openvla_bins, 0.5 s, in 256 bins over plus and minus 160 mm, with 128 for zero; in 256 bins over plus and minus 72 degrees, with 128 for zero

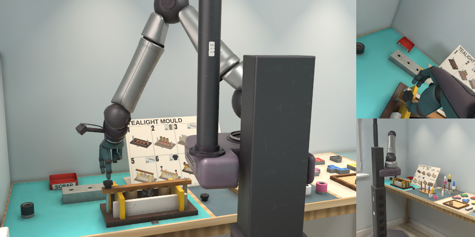R -233 176 1256, -2 98 19, -34 -19 92, 43, tips 15 18 125, 24 76 126, 6 76 126, -10 40 66, -21 40 59. Base. Camera 565, 1 -98 -19

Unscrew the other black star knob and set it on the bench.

128 147 132 128 164 134 112 128 128 128 128 128 128 128 128 128 128 128 128 128 128 128 128 128 128
